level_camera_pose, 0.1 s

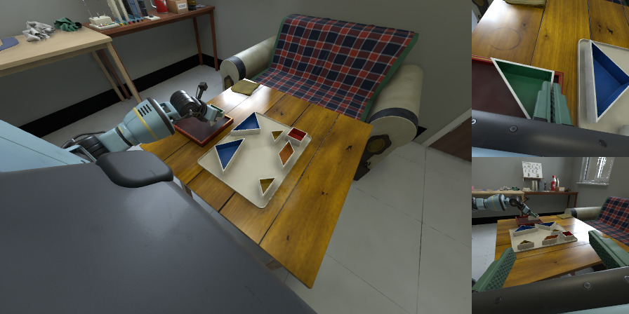R 414 247 -18, -48 7 87, 83 -27 48, 110. L -77 447 598, 49 64 60, 77 1 -64, 3. Base. Head 40 52. Camera 1144, 0 79 62, 100 0 0
R603562245452507587583473548110 L481612399549564560577501436003 B500500500 E500500

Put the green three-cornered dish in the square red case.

L485613400548563561578501438000
